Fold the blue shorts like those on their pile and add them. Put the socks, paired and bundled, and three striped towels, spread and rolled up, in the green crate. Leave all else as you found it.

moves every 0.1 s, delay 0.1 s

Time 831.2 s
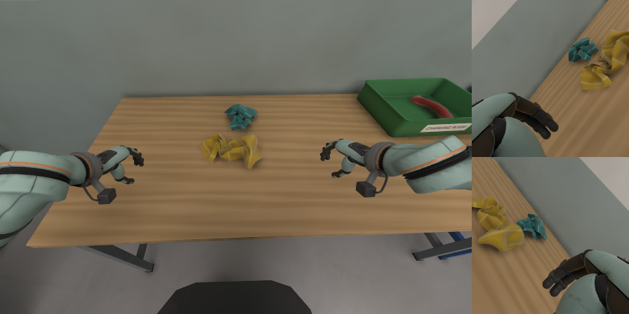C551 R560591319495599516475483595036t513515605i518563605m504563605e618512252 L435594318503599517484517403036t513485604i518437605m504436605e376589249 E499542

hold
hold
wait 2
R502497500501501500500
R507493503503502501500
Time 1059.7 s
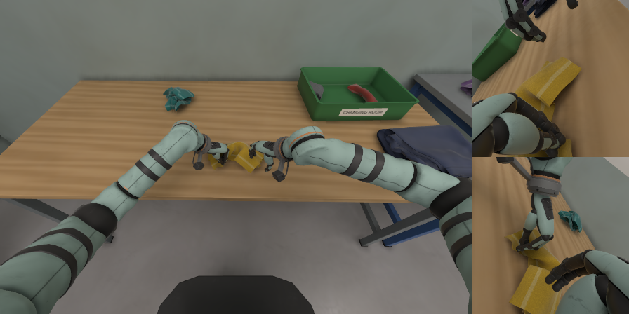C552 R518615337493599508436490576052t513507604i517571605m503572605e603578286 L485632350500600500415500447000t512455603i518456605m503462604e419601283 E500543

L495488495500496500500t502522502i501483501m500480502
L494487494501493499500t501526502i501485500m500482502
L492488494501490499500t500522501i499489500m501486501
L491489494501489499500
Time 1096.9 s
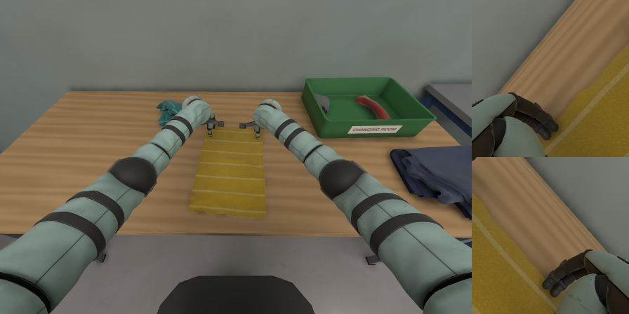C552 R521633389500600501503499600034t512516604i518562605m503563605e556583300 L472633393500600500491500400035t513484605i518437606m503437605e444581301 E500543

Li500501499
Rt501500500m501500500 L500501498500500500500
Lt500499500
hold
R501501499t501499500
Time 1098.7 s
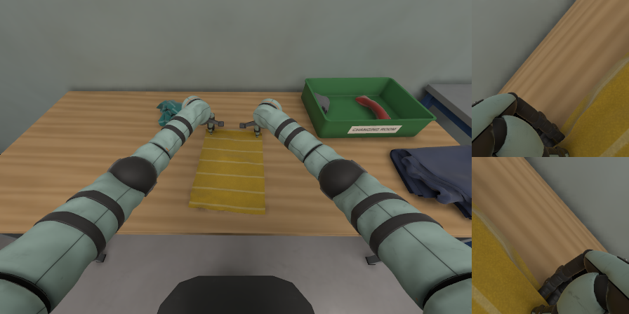C552 R521633389500600500503500600007t512528605i518548606m503547605e556583300 L472632394500600501491501400004t513471605i518455606m503453605e444581301 E500543

Ri500494500m500495500 Lt500497499m500506500
Rt501505500i500494499m500494500 Lm500506499
Rt500504500m500496500 Lt501488497i499506498m500503498
Rt501512496i499492497m501497498 Lt502478493i498511496m501504497
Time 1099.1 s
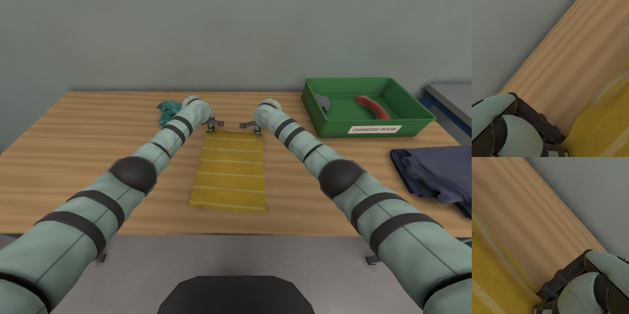C552 R521633389500600500503500600000t512531605i518543606m503542606e556583300 L472632393500600500491500400000t512471606i519458605m503459606e444581301 E500543

Rt502523491i498485494m501493496 Lt503470488i497516492m501506495
Rt504529486i497481490m501490494 L500501498t503469486i497518491m501508495
R500502499i498482491
hold
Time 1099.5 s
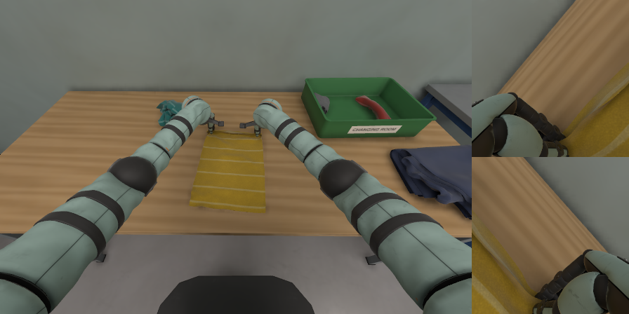C552 R521633389500600500503500600000t512531605i518541605m503541606e556583300 L472632393500600500491500400000t513468606i519457606m504459605e444581301 E500543

Rt503528487i497482491 L499501498
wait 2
L499502498
R500501498
hold
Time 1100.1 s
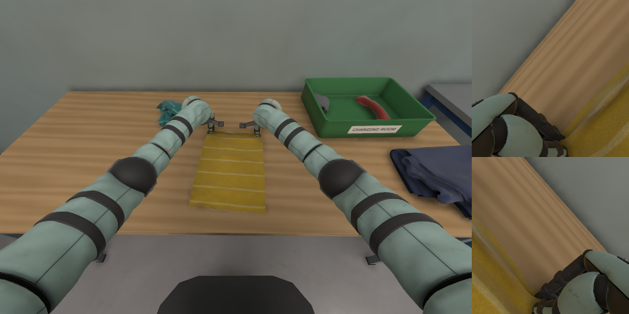C552 R521633389500600500503500600000t513532605i519541605m506541606e555582300 L472632393500600501491501400000t513467606i518457606m504459604e444581301 E500543

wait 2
R500502499 L499501498
Lm500507496
hold
L499502499
R500501499
hold
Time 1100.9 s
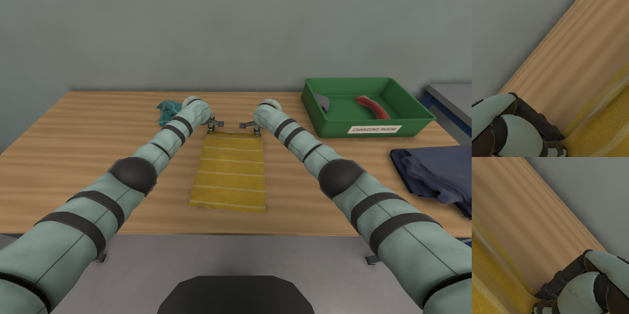C552 R521633389500600500503500600000t513532605i519541605m506541606e555582301 L472632393500600501491501400000t513467606i518457606m504459604e444581301 E500543

hold
R501493499502500500500 L499494497502500500500
R501483499505499500500 L500485496505499500500
R501472498509498500500 L500473496508498500500
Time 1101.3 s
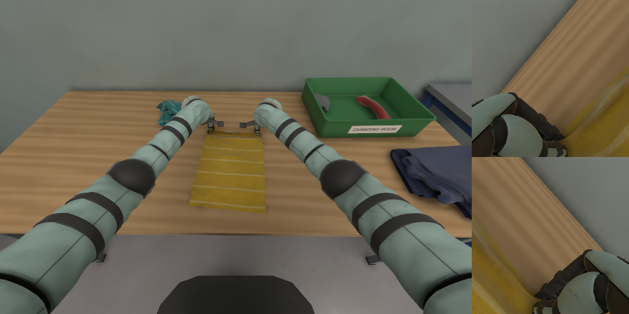C552 R521631389500600502503498600000t513532605i519541605m506541606e556583300 L472631393500600503492503400000t513467605i518457606m504459604e443582300 E500543

R502465498511497500500 L500465494511498499500
R502463498512497501500 L501463493512499499500
R502463499512498501500 L501464494512500499500
R502465500512498500500 L501465496513500499500
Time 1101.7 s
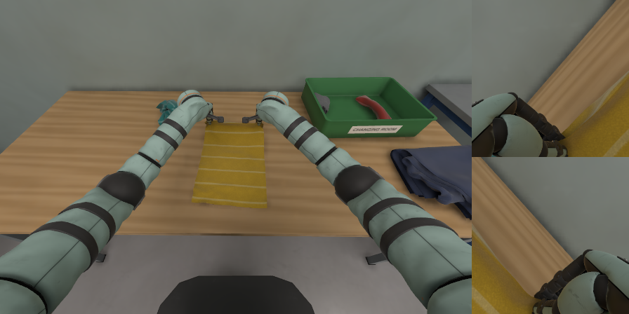C552 R522616390499598519499481598000t513532605i519541605m506541606e565585298 L473617391501598519494519402000t512467605i518457606m504459604e436589296 E500543

R501465500513498500500 L501465497513499500500
R501465500513498501500 L501464497513499500500
R502464500513498501500e512496500 L501464496513500499500
R500464500513499500500e510494502 L500464497512500499500
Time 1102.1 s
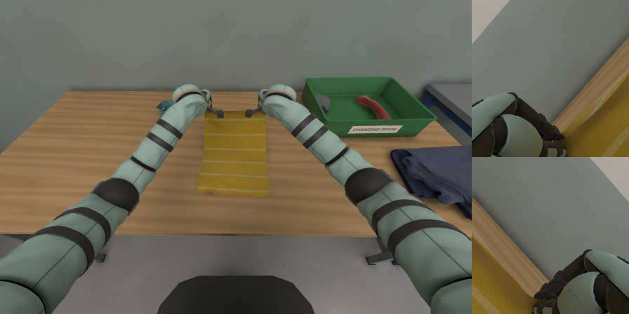C552 R522601391498593537496462593000t513532605i519541605m506541606e571586297 L473601391501593538495538408000t512467605i518457606m504459604e432592294 E500543

R500465500512499500500e506494502 L500465498512500499500
R500465501511499501500e504494502 L500465500511500499500
R500465501511499501500 L500464501511500499500
R500465501511500501500 L500465501511501500500e495492505
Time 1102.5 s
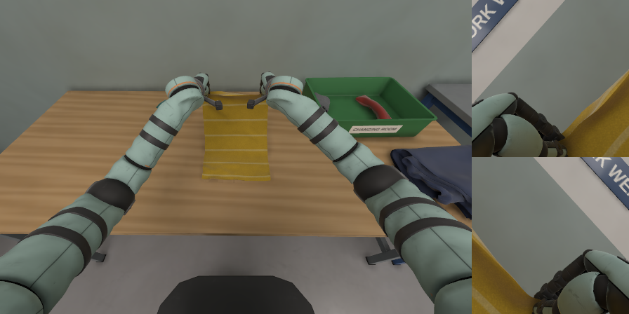C552 R522585392497584553495446584000t513532605i518541605m506541606e574583297 L473586391503585553496553415000t512467605i518457606m504459604e430591294 E500543

R501464501511500501500 L500465501511501500500e494490505
R500465501511499500500 L500465502511501499500
R500465501511499500500 L500465502511500499500
R500465501510500501500 L500465502510500500500
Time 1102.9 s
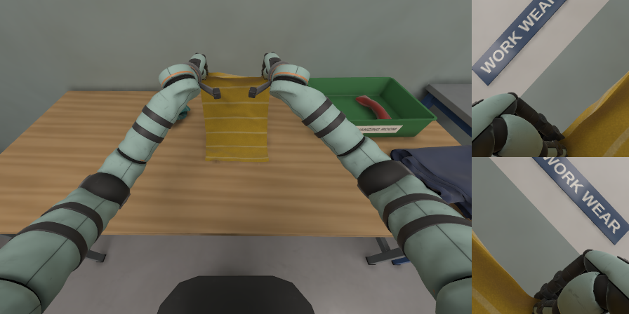C552 R522570393496574567495433574000t513532605i518541605m506541606e576580298 L473570393504575566495567426000t512467605i518457606m504459604e428588296 E500543

R500464501509500501500 L500464502509500500500
R500464501507500500500e500485506 L500464502508500499500
R500464501507500500500e500483507 L500464501507500499500
R500464502507500501500 L500464501506500499500
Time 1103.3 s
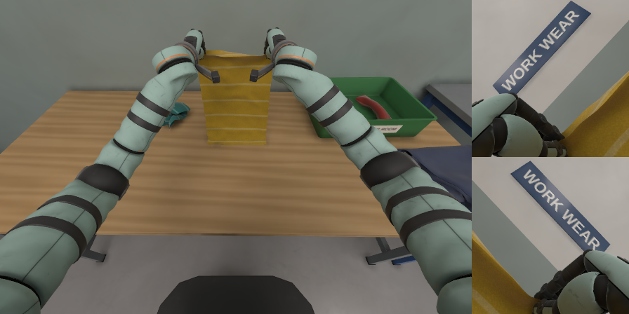C552 R522554395495566575496425566000t513532605i518541605m506541606e576576300 L473555395505566575496576435000t512467605i518457606m504459604e428583298 E500543

R500466502506500501500 L500466502506500500500
R500473501505500500500 L500472501505500500500
R501481500503500500500 L500480500503500500500e498488504
R501489499 L500489500502500500500e498492503
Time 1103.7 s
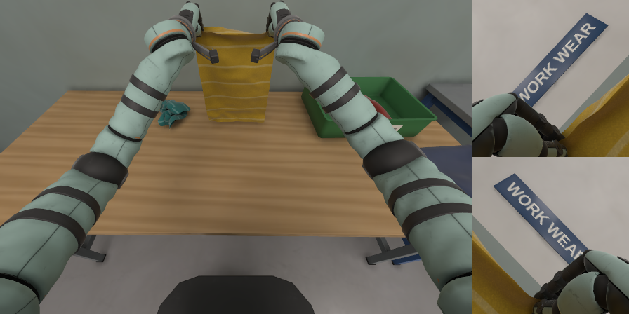C552 R522541396494559580496420559000t513532605i518541605m506541606e575570303 L473542396505560580496580440000t512467605i518457606m504459604e429577301 E500543

R500495499501500500500
hold
hold
hold
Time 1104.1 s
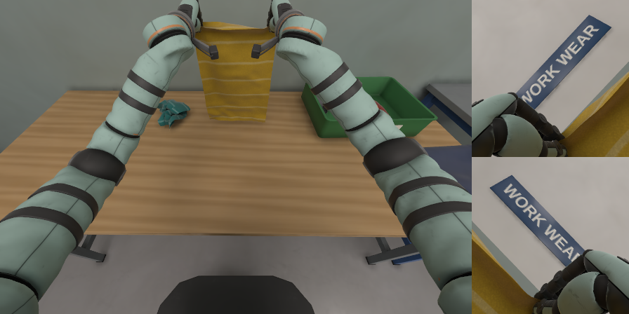C552 R523540396494559581496419559000t513532605i518541605m506541606e575568303 L473540396505559581496581441000t512467605i518457606m504459604e429575302 E500543

hold
hold
hold
hold
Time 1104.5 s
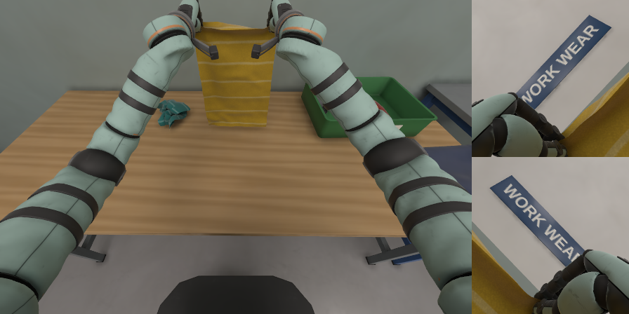C552 R522540396494559581496419559000t513532605i518541605m506541606e575568303 L473540396505559581496581441000t512467605i518457606m504459604e429575302 E500543

hold
hold
hold
hold
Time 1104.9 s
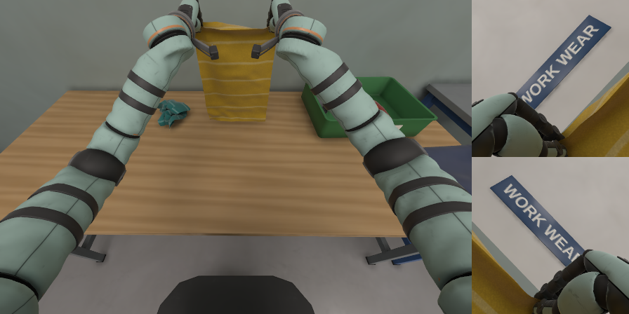C552 R522540396494559581496419559000t513532605i518541605m506541606e575568303 L473540396505559581496581441000t512467605i518457606m504459604e429575302 E500543

hold
hold
hold
hold
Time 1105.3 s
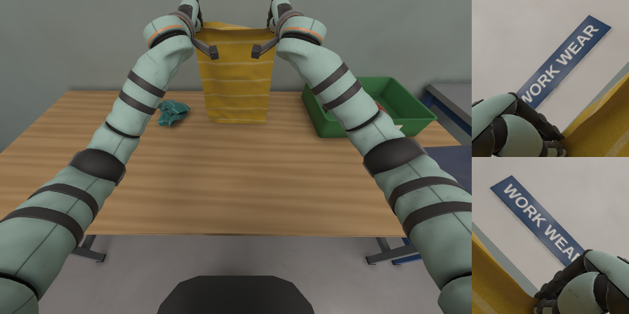C552 R522540396494559581496419559000t513532605i518541605m506541606e575568303 L473540396505559581496581441000t512467605i518457606m504459604e429575302 E500543

hold
hold
hold
hold
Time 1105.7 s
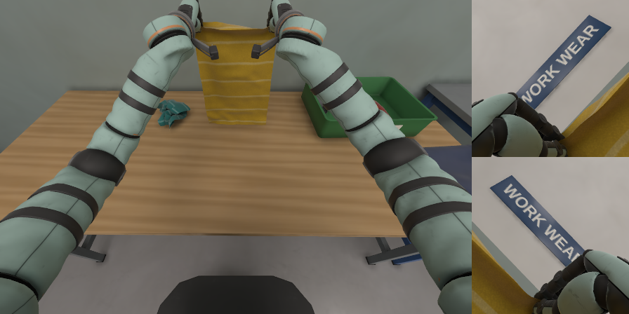C552 R522540396494559581496419559000t513532605i518541605m506541606e575568303 L473540396505559581496581441000t512467605i518457606m504459604e429575302 E500543

hold
hold
hold
hold
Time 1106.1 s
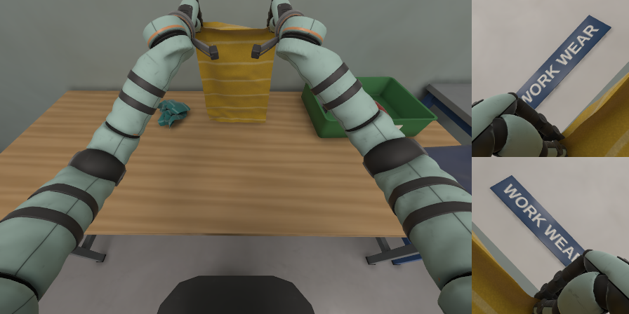C552 R522540396494559581496419559000t513532605i518541605m506541606e575568303 L473540396505559581496581441000t512467605i518457606m504459604e429575302 E500543

R499506496 L499505496
R499513494 L499512494
R499515494 L500515494500501499500
R499513494500499500500 L500514494
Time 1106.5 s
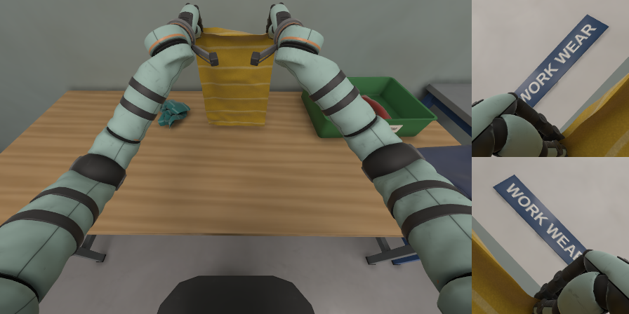C552 R522544395494559581496419559000t513532605i518541605m506541606e575571302 L473544395505559581496581441000t512467605i518457606m504459604e428578301 E500543

R500508496 L500507496
L500501498
hold
hold
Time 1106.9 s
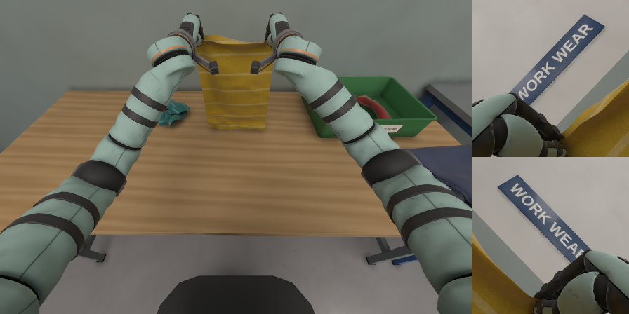C552 R522547394494559581496419559000t513532605i518541605m506541606e576574301 L473547394506559581496581441000t512467605i518457606m504459604e427581299 E500543

hold
hold
L499498499
hold
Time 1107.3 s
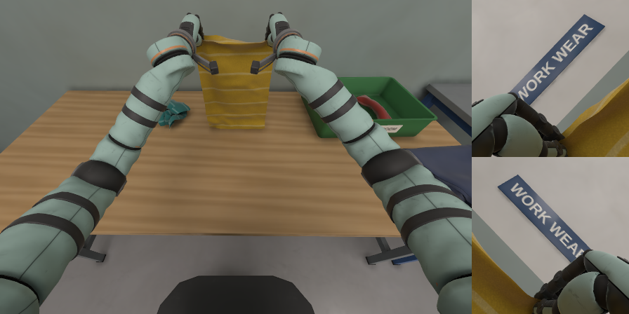C552 R522547394494559581496419559000t513532605i518541605m506541606e576574301 L473547394506559581496581441000t512467605i518457606m504459604e427581299 E500543

hold
hold
hold
hold
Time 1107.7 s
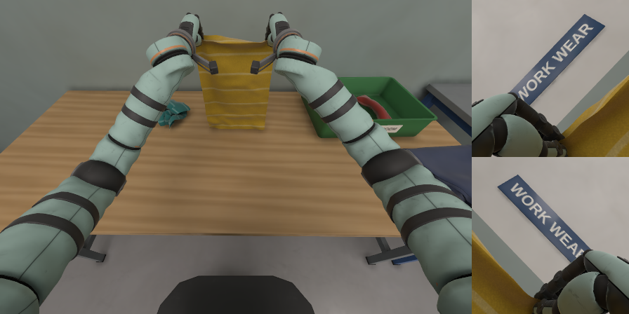C552 R522547394494559581496419559000t513532605i518541605m506541606e576574301 L473547394506559581496581441000t512467605i518457606m504459604e427581299 E500543

hold
B493500500
B479501500
B464501501
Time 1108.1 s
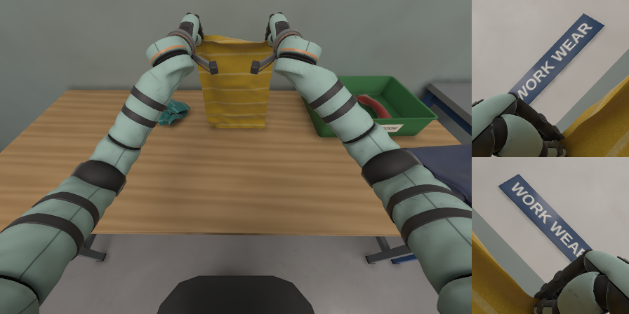C552 R522548394494559580496419559000t513532605i518541605m506541606e576574300 L473548394506559580496581441000t512467605i518457606m504459604e427581298 E500543

B454501501
B451502501
B454502501
B464501501
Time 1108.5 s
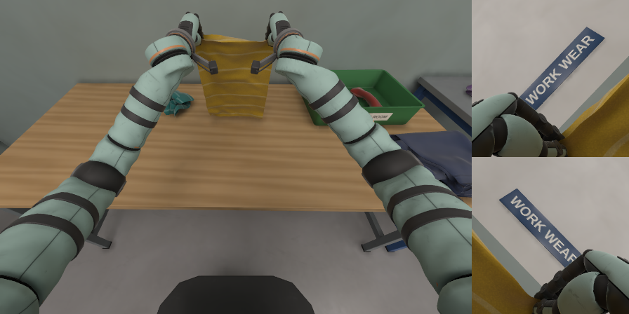C551 R522546394494558581496419558000t513532605i518541605m506541606e576575305 L473546394506558581496581442000t512467605i518457606m504459604e427581303 E500543

B479500501
hold
hold
hold
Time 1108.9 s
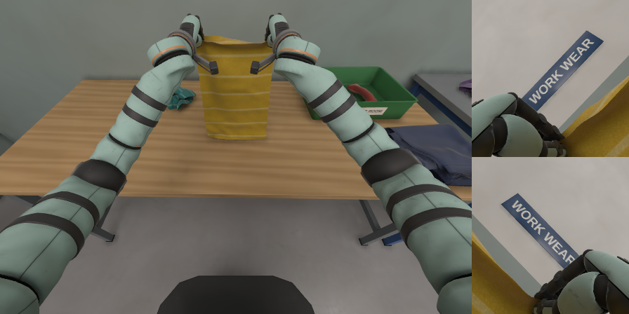C552 R522547395494559581496419559000t513532605i518541605m506541606e575574302 L473547395506559581496581441000t512467605i518457606m504459604e427581301 E500543

hold
hold
hold
hold
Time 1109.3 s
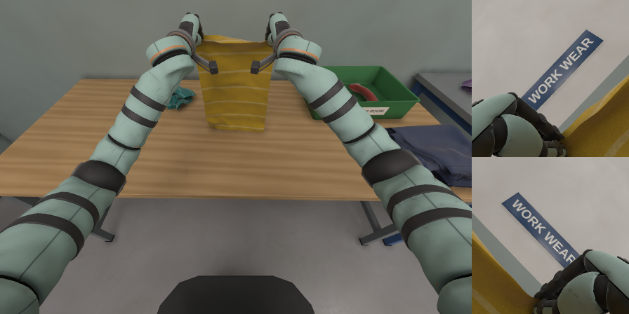C552 R522547394494559581496419558000t513532605i518541605m506541606e576574301 L473547394506559581496581441000t512467605i518457606m504459604e427581300 E500543

hold
hold
hold
hold
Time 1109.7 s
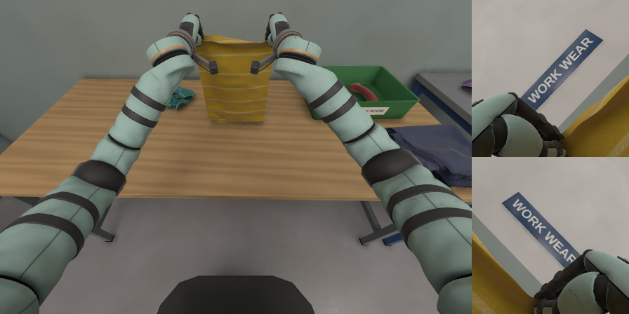C552 R522547394494559581496419559000t513532605i518541605m506541606e576574301 L473547394506559581496581441000t512467605i518457606m504459604e427581299 E500543

hold
hold
hold
hold
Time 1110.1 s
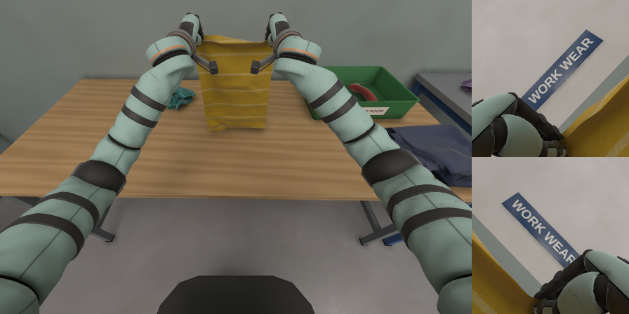C552 R522547394494559581496419559000t513532605i518541605m506541606e576574301 L473547394506559581496581441000t512467605i518457606m504459604e427581299 E500543

hold
hold
hold
hold
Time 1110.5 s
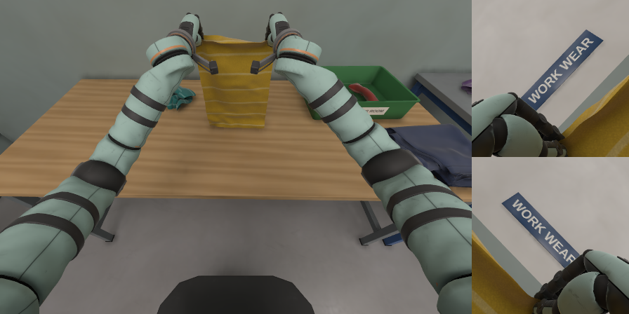C552 R522547394494559581496419559000t513532605i518541605m506541606e576574301 L473547394506559581496581441000t512467605i518457606m504459604e427581299 E500543

hold
hold
hold
hold
